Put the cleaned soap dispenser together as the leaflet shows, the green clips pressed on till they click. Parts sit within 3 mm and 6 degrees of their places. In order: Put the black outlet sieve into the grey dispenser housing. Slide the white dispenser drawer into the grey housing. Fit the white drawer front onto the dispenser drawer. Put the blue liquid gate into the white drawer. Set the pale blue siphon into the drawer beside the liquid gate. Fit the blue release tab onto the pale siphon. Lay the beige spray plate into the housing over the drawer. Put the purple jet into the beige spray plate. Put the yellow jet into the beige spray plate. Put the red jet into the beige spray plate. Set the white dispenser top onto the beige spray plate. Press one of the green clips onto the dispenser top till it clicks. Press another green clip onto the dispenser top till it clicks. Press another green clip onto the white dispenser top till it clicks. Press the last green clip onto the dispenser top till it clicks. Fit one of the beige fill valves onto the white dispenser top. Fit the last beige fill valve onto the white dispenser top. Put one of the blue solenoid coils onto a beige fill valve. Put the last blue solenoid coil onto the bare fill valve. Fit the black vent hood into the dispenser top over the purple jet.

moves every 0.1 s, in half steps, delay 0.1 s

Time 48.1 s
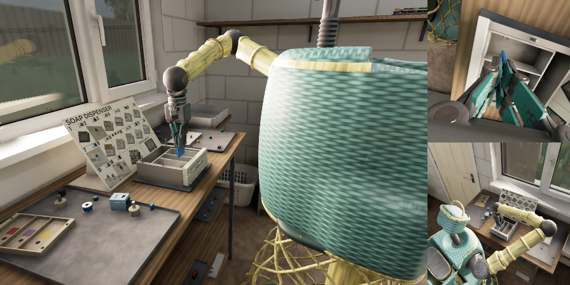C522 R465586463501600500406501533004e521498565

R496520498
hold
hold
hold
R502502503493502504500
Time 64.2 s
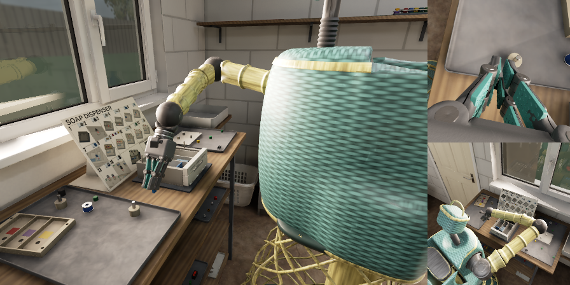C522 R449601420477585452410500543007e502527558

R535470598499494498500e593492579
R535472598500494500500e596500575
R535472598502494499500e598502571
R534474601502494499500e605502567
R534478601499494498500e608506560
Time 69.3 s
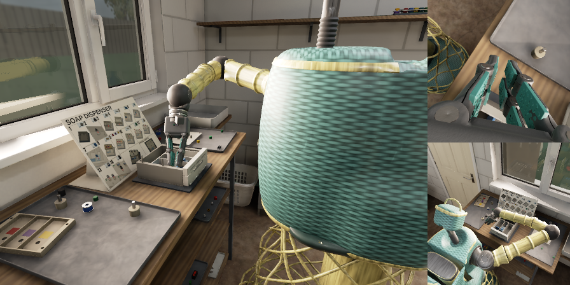C522 R465591435496584446400500508014e509527579

hold
R500500500
hold
hold
hold
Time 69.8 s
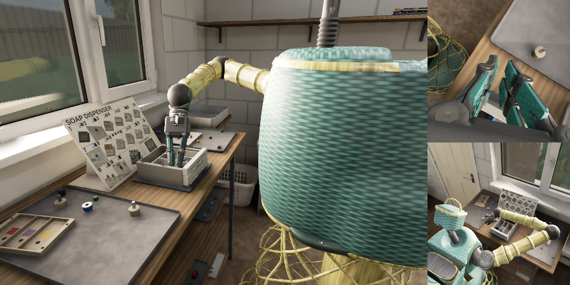C522 R466591436496584446400500508014e509527579

R485486492502500499540
R463474480506500500540
R431480464512502499540e434470444
R407494452516502497538e413470423
R394506445518502499500e405472409
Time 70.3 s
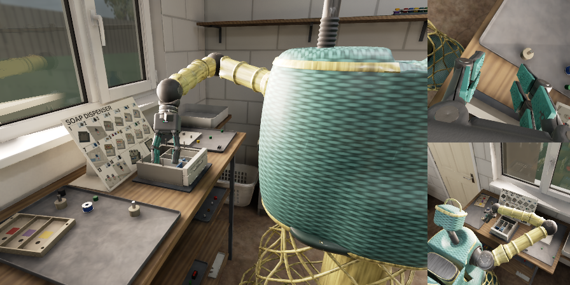C522 R455587431496587451400500509062e501523573

R390512445519504501500e409476404
R392518444518504499500e415482400
R392518444516504499500e423484400
R390520445517502501500e427486394
R390520445519502501500e430496389
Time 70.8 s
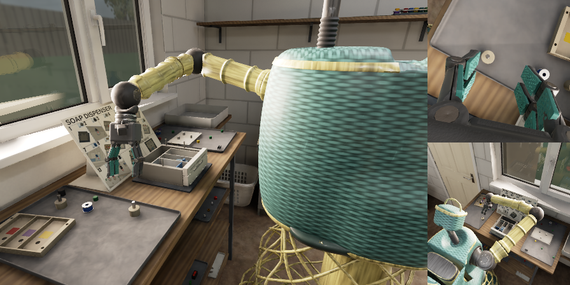C522 R426591416497594466401501511066e478518547

R390520445519504501500e435498386
R390520445519504501500e443498383
R390520445519504501500e448504378
R390520445518504499500e452510372
R390524445516504499500e457516367
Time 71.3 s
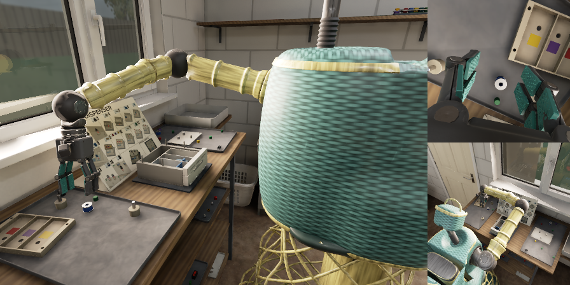C522 R397596402499598483401501513066e461518516

R391528447517502501500e465522364
R397532449517502501500e470534361
R407536452517502501500e479540364
R432542466513502502500e489540397
R459538481507502502500
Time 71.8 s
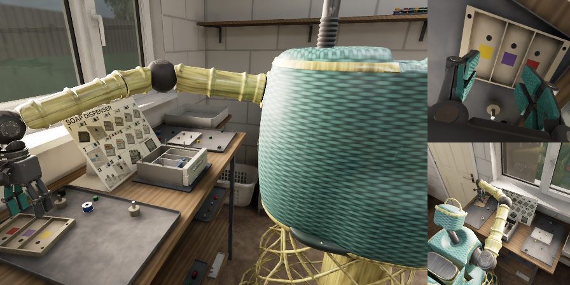C522 R371604388501600498401501515066e452526479

R482524495
hold
hold
R500500500501500502500
R500504500
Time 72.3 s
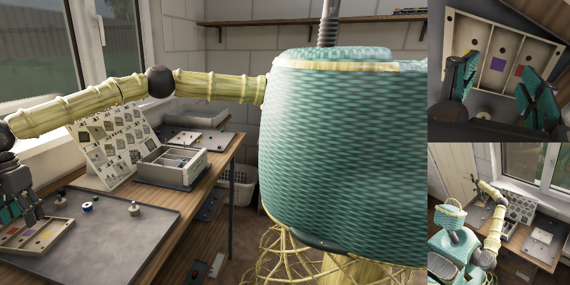C522 R367609387500600499401500516066e451531471

R500514500
R501524498
R501532498
R499534498501500502500
R500534500
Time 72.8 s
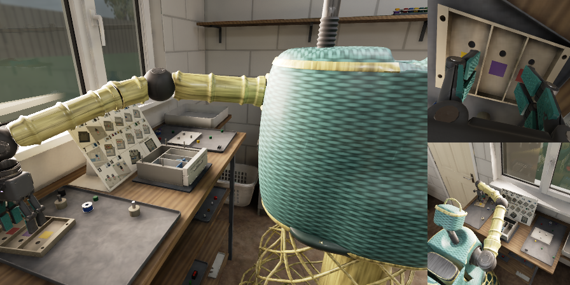C522 R367614387500600500401500516066e451533470

R502530499
R502518499e498516501
hold
hold
hold
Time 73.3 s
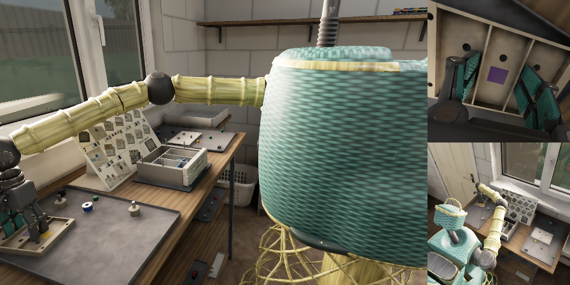C522 R367619387499600500401499516066e451536470

hold
hold
R500500500500500500460
R500498500500500500460
R500498500500500500460
R500500500500500500490
